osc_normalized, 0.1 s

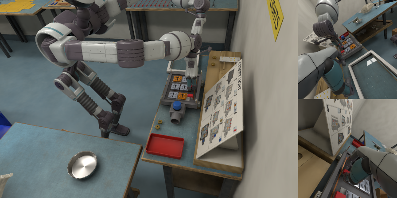R 762 27 884, 0 -2 -100, 13 -99 2, 8, tips 22 44 153, 33 72 155, 9 73 154. L 694 349 956, 1 -3 -100, -15 99 -3, 30, tips 24 -24 133, 24 -93 135, 8 -54 93. Base. Camera 995 -906 1769, -35 61 -71, 91 39 -12

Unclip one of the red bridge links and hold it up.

[0.000, 0.000, 0.000, 0.000, 0.000, 0.000, 1.00, 0.000, 0.000, 0.000, 0.000, 0.000, 0.000, 0.000, 0.000, 0.000, 0.000, 0.000, 0.000, 0.000, 0.000, 0.000, 0.49, 0.000, 0.000, 0.000, 0.000, 0.000, 0.000, 0.000, 0.000, 0.000, 0.000, 0.000, 0.000]
